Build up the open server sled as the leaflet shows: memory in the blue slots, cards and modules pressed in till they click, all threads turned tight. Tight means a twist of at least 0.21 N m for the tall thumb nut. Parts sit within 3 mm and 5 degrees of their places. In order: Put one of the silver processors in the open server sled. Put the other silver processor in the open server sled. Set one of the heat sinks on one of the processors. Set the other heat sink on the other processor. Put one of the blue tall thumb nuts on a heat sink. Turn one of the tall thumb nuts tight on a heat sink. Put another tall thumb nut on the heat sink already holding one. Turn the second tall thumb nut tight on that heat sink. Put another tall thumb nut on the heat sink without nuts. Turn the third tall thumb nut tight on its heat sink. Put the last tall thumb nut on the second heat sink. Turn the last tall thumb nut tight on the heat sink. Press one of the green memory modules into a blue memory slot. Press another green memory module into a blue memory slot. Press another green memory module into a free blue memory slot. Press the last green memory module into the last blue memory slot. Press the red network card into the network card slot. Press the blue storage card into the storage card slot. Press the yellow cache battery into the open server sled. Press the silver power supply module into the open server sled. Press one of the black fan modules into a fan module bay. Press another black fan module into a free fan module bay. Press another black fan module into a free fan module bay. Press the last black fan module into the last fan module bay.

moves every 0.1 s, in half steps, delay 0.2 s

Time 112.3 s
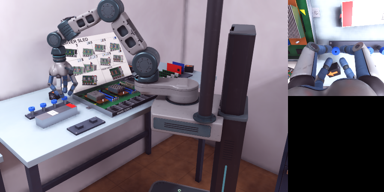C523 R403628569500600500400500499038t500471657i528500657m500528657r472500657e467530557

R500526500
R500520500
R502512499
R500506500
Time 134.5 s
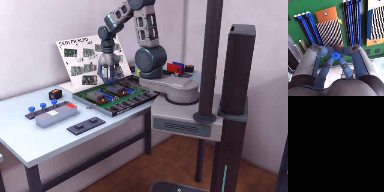C523 R455629611500600500406500533022t500480657i520500657m500521657r479500657e499520574

R500498500500624500500
R500498500500624500500
R500498500500622500500
R500498500500622500500
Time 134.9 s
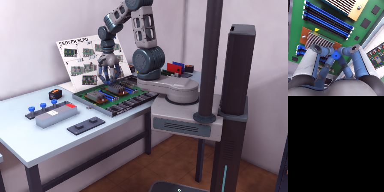C523 R455629611500600500466500594022t500480657i520500657m500521657r479500657e496520570

R501498502500624500500
R501498502500624500500
R500498500500624500500
R500498500500624500500
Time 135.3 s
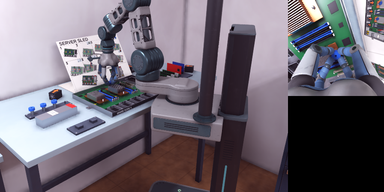C523 R455629611500600500551500586022t500480657i520500657m500521657r479500657e494520568

R502498499500622500500
R502496499500622500500
R502496499500624500500
R500498500500624500500
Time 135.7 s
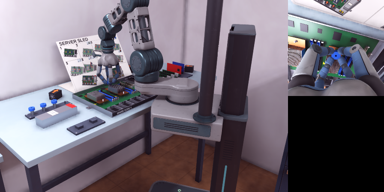C523 R455629611500600500599500515022t500480657i520500657m500521657r479500657e492521566

R500498500500604500500
R500496500500560500500
hold
hold
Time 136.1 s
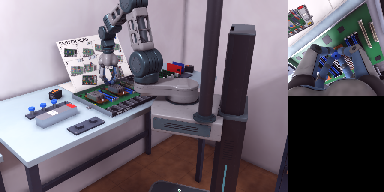C523 R455629611500600499580500441022t500480657i520500657m500521657r479500657e491522564

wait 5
Rt500505498i491499496m500491496r508499496
Rt500501499i498500499m500499499r501500499
R499496498t500498500i502500500m500502500r498500500
Rt500496500i504500500m500504500r496500500
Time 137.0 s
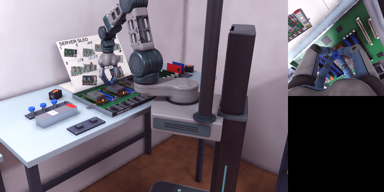C523 R455629611500600500578500438022t500480657i520500657m500521657r479500657e490522564

Rt500496500i504500500r496500500
Rr498500500
Rt500498500i503500500m500502500r499500500
Rr499500500
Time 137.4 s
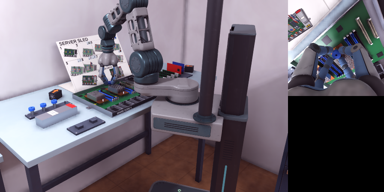C523 R455628611500600500579500438030t500476657i524500657m500525657r475500657e491522564

R502500499500484500500t500498501
R502500499500440500500m500501500r499500501
R501500502500402500500
R499498503500386500500
R500498500500386500500
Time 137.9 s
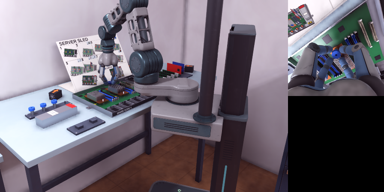C523 R455628610500600500588500453034t500473657i526500657m500526657r474500657e491522564

R502500499500386500500
R500500500501384502500
R499500503501384502500
R500500500500384500500
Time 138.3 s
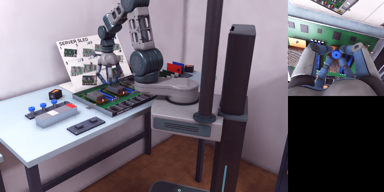C523 R455628611500600500595500532035t500473658i527500657m500527657r473500658e492521565

R500500500500384500500
R500500500500384500500
R500500500500384500500
R500500500500384500500
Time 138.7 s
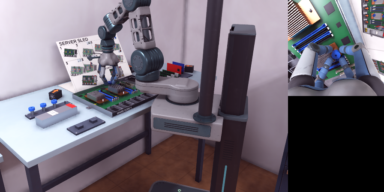C523 R455628611500600500539500592035t500473658i527500657m500527657r473500658e494520567

R500500500500386500500
R500500500500386500500
R500500500500384500500
R500500500500384500500
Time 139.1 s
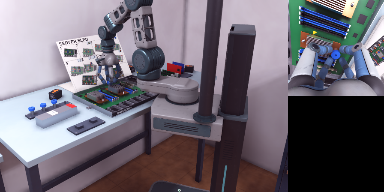C523 R455628611500600500459500591035t500473658i527500657m500527657r473500658e496520570

R501500502500384500500
R500500500500384500500
R500500500500386500500
R500500500500386500500
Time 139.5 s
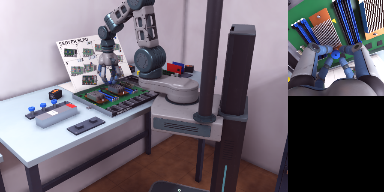C523 R455628611500600500405500530035t500473658i527500657m500527657r473500658e499520573

R500500500500384500500
R500500500500384500500
R500500500500384500500
R500500500500384500500
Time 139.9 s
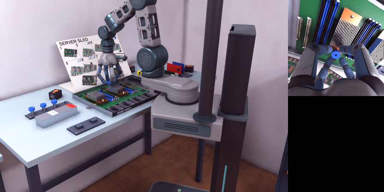C523 R455628611500600500413500450035t500473658i527500657m500527657r473500658e501520576

R500500500501386502500
R501498502501386502500
R503498501500384500500
R500500500500384500500t500506500i495500500m500496500r506500500
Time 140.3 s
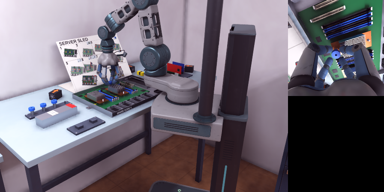C523 R455628611500600500478500402035t500473658i527500657m500527657r473500658e503520580

R500500500500384500500
R500500500500420500500t500506500i495500500m500496500r506500500
R500502500500506500500t500506500i495500500m500496500r506500500
R500502500500582500500t500501499i499500499m500495500r501500499
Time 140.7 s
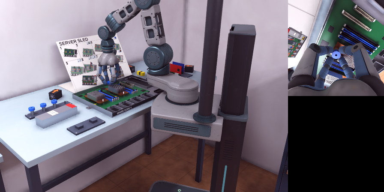C523 R455628611500600500558500418028t500477658i524500658m500524657r477500658e506520583

R502502499500614500500t500504498i495500498m500496498r506500497
R502500499500618500500t500507496i489500494m500491495r511500494
R500500500500618500500t500511495i485500493m500487493r516500492
R500500500500620500500
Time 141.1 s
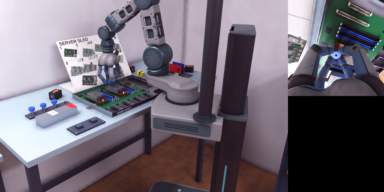C523 R455628611500600500526500404024t500479658i522500657m500521658r479500658e505520582

R500498500500620500500
R500498500500618500500
R499498498500618500500
R499498498500618500500
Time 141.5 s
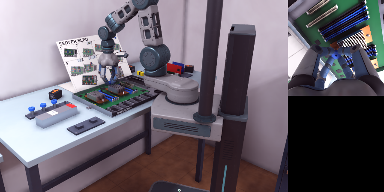C523 R455629611500600500444500417021t500481657i520500657m500520656r480500657e503520579

R499498498500618500500
R500498500500618500500
R500498500498618501500
R500498500498618501500
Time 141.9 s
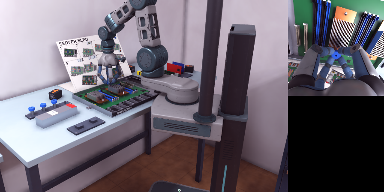C523 R455629611500600500401500487021t500480657i520500657m500520656r480500657e500520575

R500498500500618500500
R497498499499618498500
R498498501500618500500
R500498500500618500500
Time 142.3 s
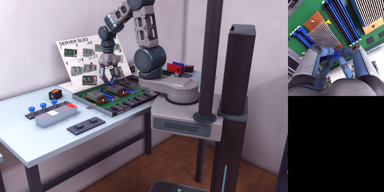C523 R455629611500600500425500566021t500481657i520500657m500520656r480500657e498520572

R500498500500618500500
R498498501500618500500
R500498500500618500500
R500498500500618500500
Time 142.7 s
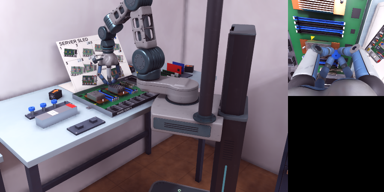C523 R455629611500600499499501600021t500480657i520500657m500520656r480500657e495520570

R500498500500618500500
R500498500500618500500
R500498500500618500500
R500496500500618500500
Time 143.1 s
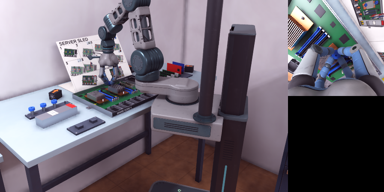C523 R455629611500600499575501567021t500481657i520500657m500520656r480500657e493521567

R500496500500620500500
R500498500499620498500
R500498500499618498500
R500496500502600499500
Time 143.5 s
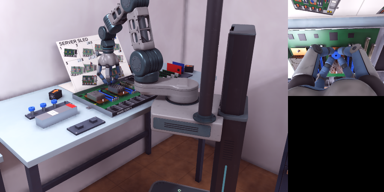C523 R455629611499600500599501487021t500481657i520500657m500520656r480500657e492521565

R500496500502556499500
R500496500500518500500
Rt500508496i488499494m500489495r513499494
R500496500500500500500t500506497i491499496m500492496r510499496
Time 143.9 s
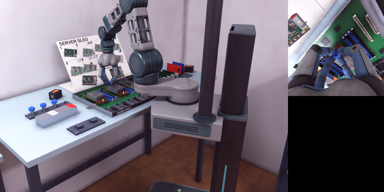C523 R455629611500600500570500429021t500481657i520500657m500520656r480500657e490522564

Ri491499496r510499496
Ri492499497m500493497r509499497
Rt500502499i496500499m500497499r504500499
R500496500500498500500t500499500i501500500m500501500r499500500
R500496500500462500500t500497500i502500500m500503500r497500500
R500496500500418500500t500496500i504500499m500504500r495500499
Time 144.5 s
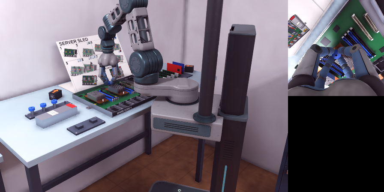C523 R455629611500600500570500428023t500480657i521500658m500521657r480500658e490522564

R502500499500392500500t500496500i504500499m500504499
R502500499500386500500m500502500
R500500500500384500500t500498500i502500500r498500500
R500500500500384500500t500498500m500501501r498500500
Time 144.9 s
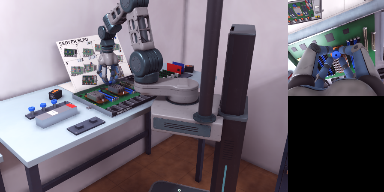C523 R455628611500600500598500478031t500476657i525500657m500525657r475500657e491521564

R500500500500384500500
R500500500498384501500e505500504
R500500500498384501500i501500501
R500500500500384500500
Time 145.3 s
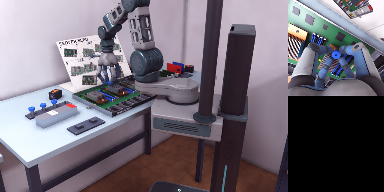C523 R455628611500600500582500558034t500473657i526500657m500527657r473500657e493521566

R501500502500386500500
R501500502500386500500
R500500500500384500500
R500500500500384500500
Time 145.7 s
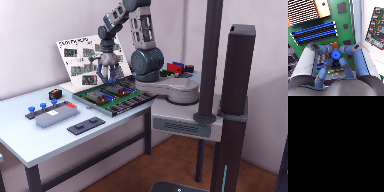C523 R455628611500600500513500599035t500473657i527500658m500527657r473500657e494521567

R500500500500384500500
R500500500500384500500
R500500500500384500500
R500500500500386500500
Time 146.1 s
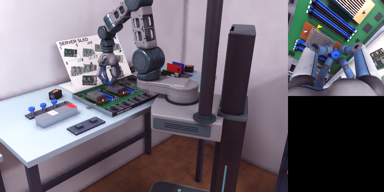C523 R455628611500600500435500576035t500473657i527500658m500527657r473500657e496520570

R500500500500386500500
R500500500500384500500t500503500i496500500m500496500r503500500
R500500500500384500500t500504500i494500500m500495500r504500500
R500500500500390500500t500504500m500495500r504500500
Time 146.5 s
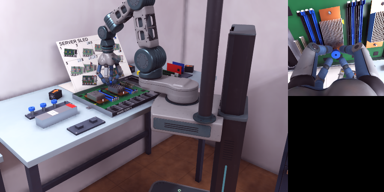C523 R455628611500600500400500503035t500473657i527500658m500527657r473500657e498520573

R500500500500460500500t500505500i494500500m500495500r504500500
R500500500500548500500t500505500i499500499m500495500r504500500
R500502500500602500500t500499500i500500499m500499500r504500500
R500502500500616500500t500502499i495500498m500496498r503500499
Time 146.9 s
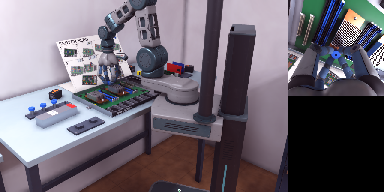C523 R455628611500600500410500457025t500478658i522500658m500522658r477500657e501520575

R500502500500616500500t500506497i488500496m500490495r508500496
R500500500500616500500t500511495i483500493m500485492r513500493
R500500500500616500500t500511495i483500492m500484492r514500493
R500500500498616501500
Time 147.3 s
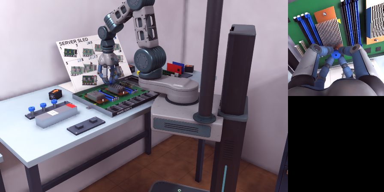C523 R455628611500600500407500536024t500478657i521500658m500521658r479500657e498520572

R500500500500600500500
R500500500500580500500
R500498500500570500500
R500498500500568500500
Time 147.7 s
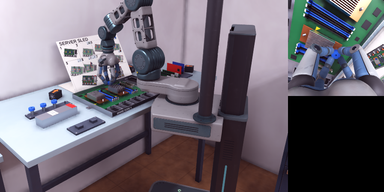C523 R455628611500600500457500590023t500479657i521500658m500521657r479500657e496520570

R500500500500566500500
R500500500500566500500
R500498500500566500500
R500498500500566500500
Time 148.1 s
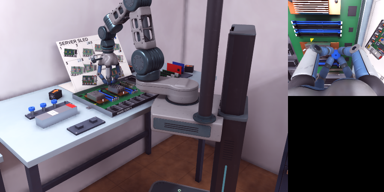C523 R455629611500600500504500600023t500479657i521500658m500521657r479500657e494520568

R500500500500566500500
R500500500500566500500
R500498500500546500500
R500498500500520500500
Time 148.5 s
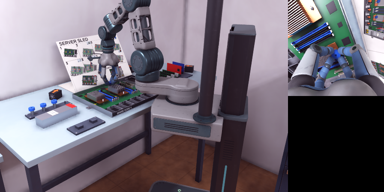C523 R455629611500600500549500587023t500479657i521500658m500521657r479500657e493521567

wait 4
R500502500
hold
hold
R500502500500524500500
R500502500500546500500
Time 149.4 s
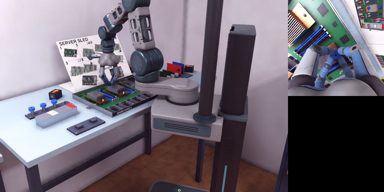C523 R455629611500600500561500579023t500479657i520500657m500521657r479500657e493521567

R500500500500556500500i485499493r515499493
R502500499500556500500
R502500499500556500500
R500500500500552500500
